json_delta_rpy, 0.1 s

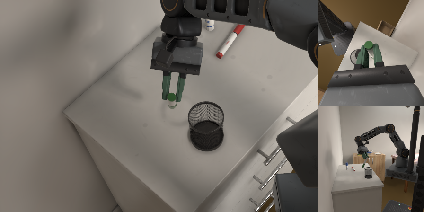R 303 397 228, -60 21 -77, 17 98 14, 15. Camera -203 352 994, 53 8 -85, -2 -99 -11

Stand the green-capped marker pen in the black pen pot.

{"arm": {"position": {"x": 1.4, "y": -8.0, "z": 4.2}, "rotation": {"roll": -0.6, "pitch": 3.8, "yaw": -0.7}, "grip": 0.00}}
